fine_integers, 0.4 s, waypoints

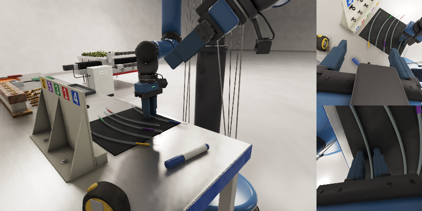R 383 -275 866, 0 0 -100, 80 -60 0, 22. L 628 -159 1094, -16 -75 -64, -98 21 0, 94. Base. Camera 1044 -149 1133, -93 -13 -33, -13 99 -3
38342,-27550,86605,-28073,-14038,12,2195,62780,-15920,109392,14889,-18461,6921,9400,0,0,0

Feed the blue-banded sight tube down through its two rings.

38360,-27557,86576,-28062,-14044,-2,0,62805,-15919,109340,14890,-18458,6915,9400,7,4,3
